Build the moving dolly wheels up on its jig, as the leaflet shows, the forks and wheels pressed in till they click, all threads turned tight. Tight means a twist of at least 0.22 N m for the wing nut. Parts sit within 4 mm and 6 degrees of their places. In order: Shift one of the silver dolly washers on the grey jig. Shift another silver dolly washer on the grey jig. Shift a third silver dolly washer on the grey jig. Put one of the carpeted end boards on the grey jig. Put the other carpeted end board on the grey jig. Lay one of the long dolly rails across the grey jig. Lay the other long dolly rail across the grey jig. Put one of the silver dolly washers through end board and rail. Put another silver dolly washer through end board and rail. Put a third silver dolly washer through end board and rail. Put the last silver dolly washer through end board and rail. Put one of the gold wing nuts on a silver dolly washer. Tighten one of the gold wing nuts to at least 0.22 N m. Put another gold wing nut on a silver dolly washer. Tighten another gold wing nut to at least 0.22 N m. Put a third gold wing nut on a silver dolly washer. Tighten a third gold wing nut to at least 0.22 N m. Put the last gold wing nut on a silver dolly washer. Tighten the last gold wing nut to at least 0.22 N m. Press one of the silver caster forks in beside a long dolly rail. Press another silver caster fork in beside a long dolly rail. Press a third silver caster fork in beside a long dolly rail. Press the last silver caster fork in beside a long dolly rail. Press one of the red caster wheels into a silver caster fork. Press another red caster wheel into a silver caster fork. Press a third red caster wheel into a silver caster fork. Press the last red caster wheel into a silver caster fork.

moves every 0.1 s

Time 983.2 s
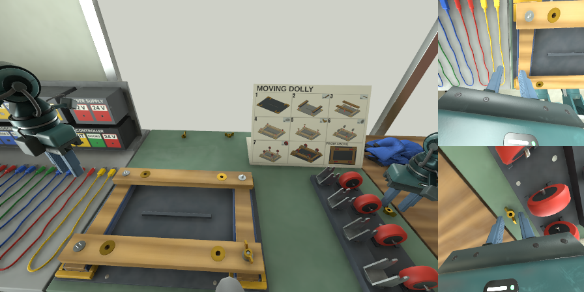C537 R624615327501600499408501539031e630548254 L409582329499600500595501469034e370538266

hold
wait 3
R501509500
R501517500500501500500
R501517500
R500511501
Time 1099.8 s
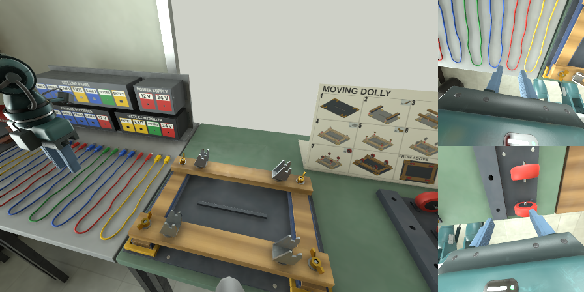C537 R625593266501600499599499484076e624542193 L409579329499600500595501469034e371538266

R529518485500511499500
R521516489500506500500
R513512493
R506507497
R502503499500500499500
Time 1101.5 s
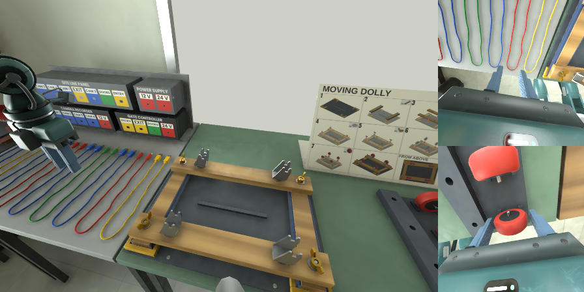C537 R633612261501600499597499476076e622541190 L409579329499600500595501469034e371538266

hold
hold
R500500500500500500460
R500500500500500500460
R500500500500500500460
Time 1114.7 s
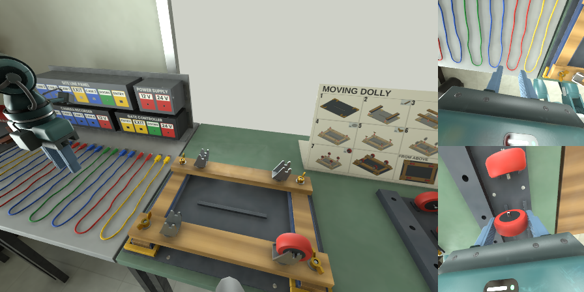C537 R633604284501600499597499477063e631540211 L409579329499600500595501469034e371539266

R447484511
R441483513
R439482514
R437481514
R437482512
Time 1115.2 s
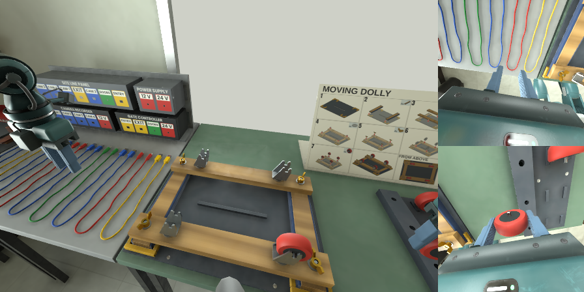C537 R607596291501600500597499476063e634541223 L409579329499600500595501469034e371539267

R437483511499500501500
R437483511e496501559
R437484511e490496564 Le501501499
R436484510500500500500e483492567
R437485509e476491567
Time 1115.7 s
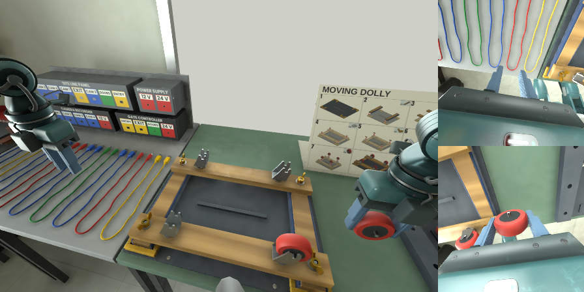C537 R570587298501600499597499477063e630542254 L409579329499600500595501469034e371539266

R436485509
R436487509
R435487509
R434487508
R435489508
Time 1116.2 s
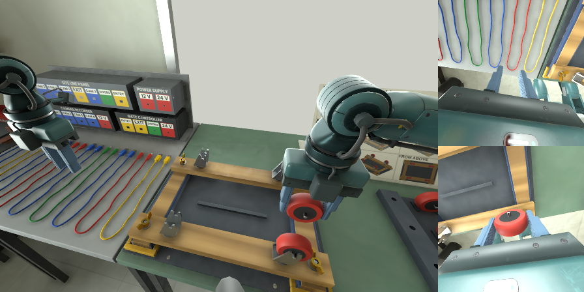C537 R540580302501600499597499477063e608536287 L409579329499600500595501469034e371539267

R435490508
R434492507
R434494506e438487526
R433497505
R434502504
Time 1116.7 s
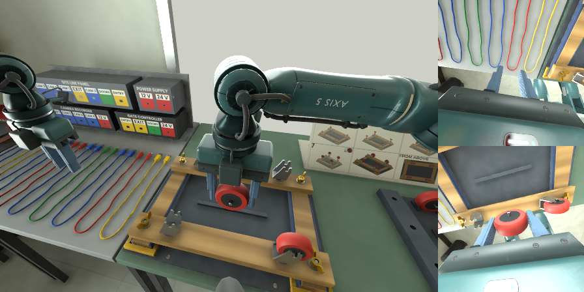C537 R506575306501600499597499476063e576529304 L409578329499600500595501469034e371539267

R435506502
R444512500
R455516499501500501500
R471516500
R484512501
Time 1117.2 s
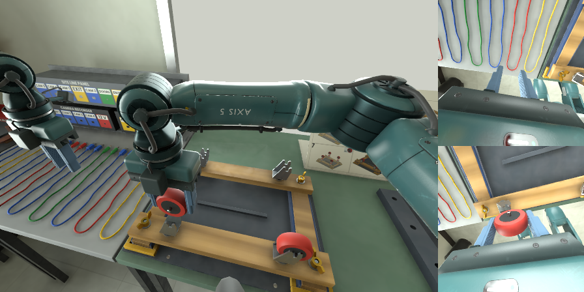C537 R477580306501600499597499477063e550531306 L409578329499600500595501469034e371539267

R494506501
hold
R500500501
hold
hold
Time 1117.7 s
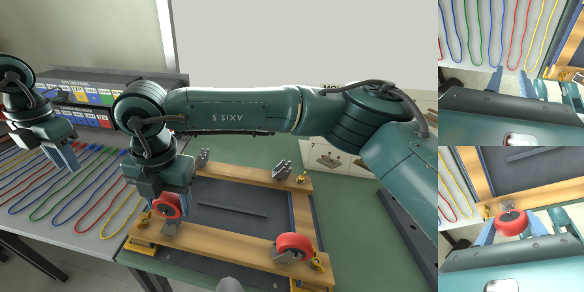C537 R474583306500600500597500477063e549531306 L409578329499600500595501469034e371539267

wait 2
R501507500
R501514500500501500500
R501518500
R500518500
R500518500
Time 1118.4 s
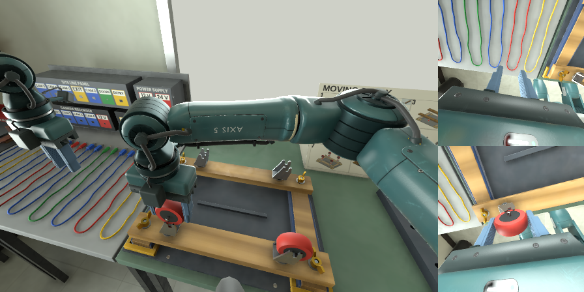C537 R474589306500600500597500476063e549535307 L409578329499600500595501469034e371539267

R500516500
R500510500
hold
hold
hold
R500504500
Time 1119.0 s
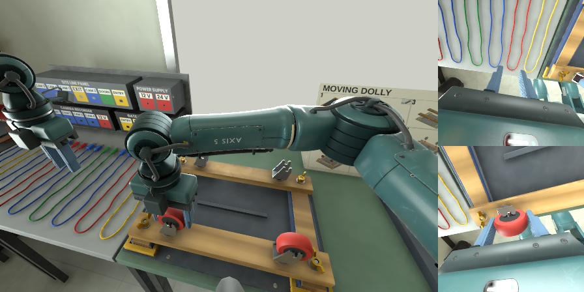C537 R474594306500600500597500476063e549537307 L409578329499600500595501469034e371539267

R500508500
R500511500
R500510500
R500514500
R500518501
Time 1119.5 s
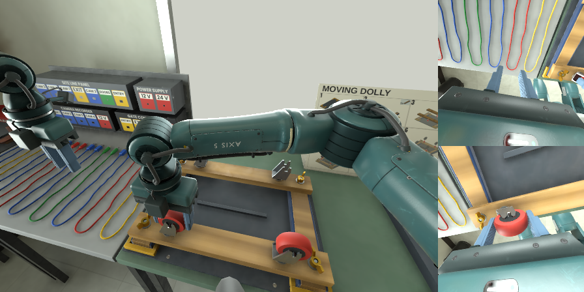C537 R474596306500600500597500476063e549538308 L409578329499600501595501469034e371539267

R500519501
R500518501
R500511501
R500503501
R500500501
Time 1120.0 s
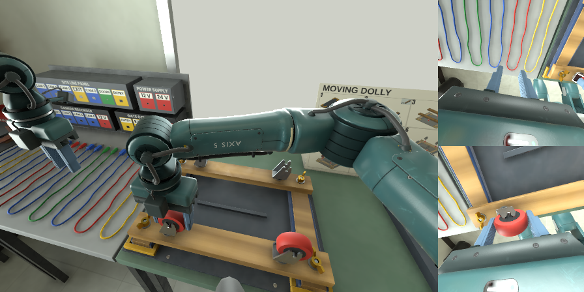C537 R474596306500600500597500476063e549538307 L409578329499600500595501469034e371539267

R500498501
hold
hold
R500500500
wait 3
R500500500500500500513
hold
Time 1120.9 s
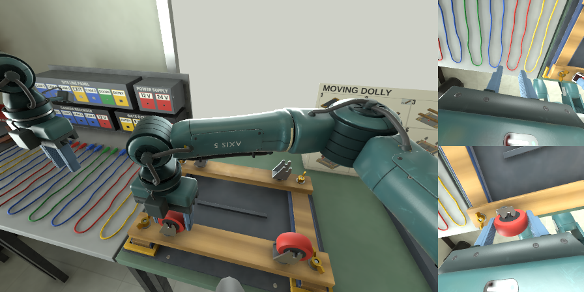C537 R474596306500600500597500476063e549538307 L409578329499600500595501469034e371539267

hold
hold
R500499500
R501490500
R502478501
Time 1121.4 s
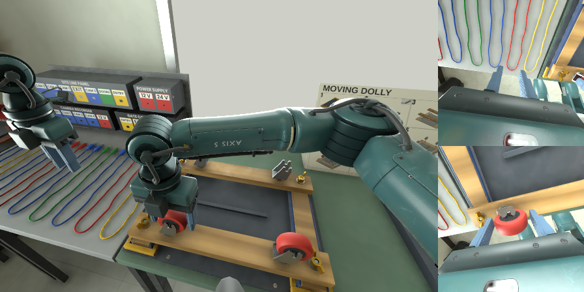C537 R474595306500600500597500476076e549537307 L409578329499600500595501469034e371539267

R512468501
R526462501
R543464500
R555470500
R562479500499500499500
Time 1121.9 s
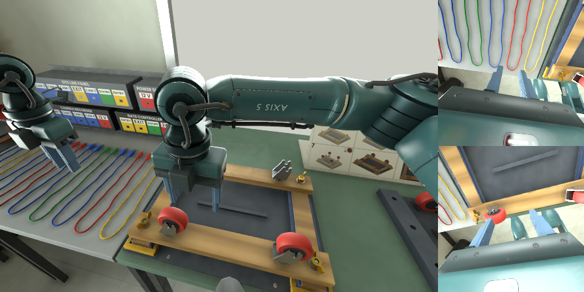C537 R491577306500600500597501476076e565529306 L409578329499600500595501469034e371539267

R565485500
R566491500
R567494500
R568498500
R568501500
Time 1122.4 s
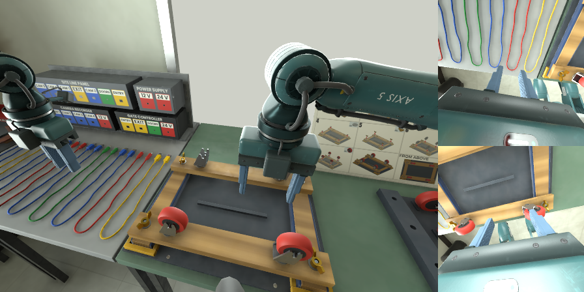C537 R525572306500600500597500476076e598530294 L409578329499600500595501469034e371539267

R567503501
R566504501
R567506501
R567507500
R567508500
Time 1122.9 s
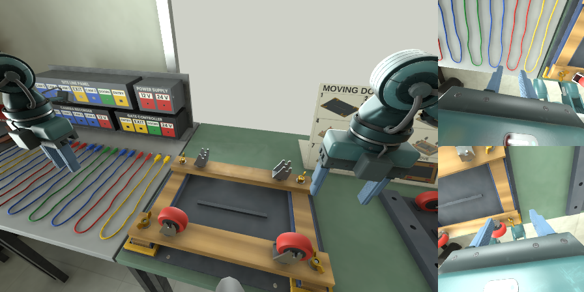C537 R560574306500600499597500476076e623537270 L409578329499600500595501469034e371539267

R566509501500499500500
R565511501
R566512501
R565513501
R564515501501500499500
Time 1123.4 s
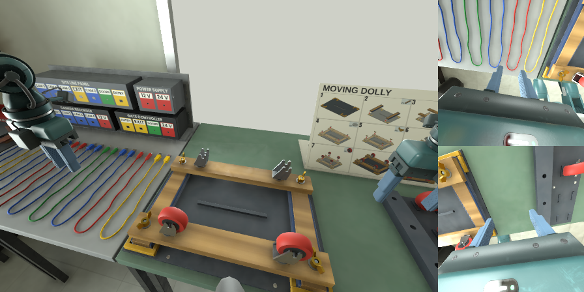C537 R595580306500600498597500476076e633542244 L409578329499600500595501469034e371539267

R564517502
R564518502
R563521501
R562523501
R555524501
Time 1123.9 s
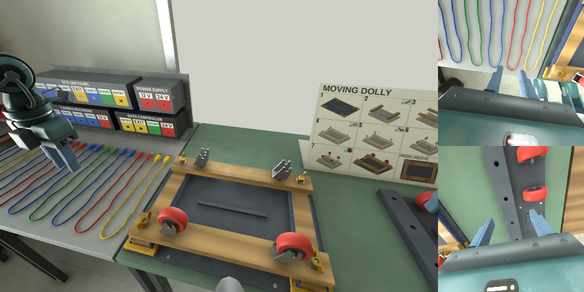C537 R628590305500600499597499476076e634543232 L409578329499600500595501469034e371539267

R545525502
R532521502
R518515502
R507508501
hold
